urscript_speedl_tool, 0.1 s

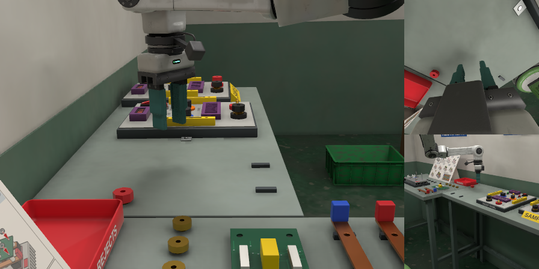R -65 215 776, 0 100 0, 67 0 74, 38. Base. Camera 310, -1 30 95, 100 3 0

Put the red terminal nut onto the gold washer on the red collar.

speedl(in_tool([-0.056, -0.289, 0.021, 0.00, 0.04, -0.90]), a=5)
rq_move(152)
set_base([0.000, 0.000, 0.00])
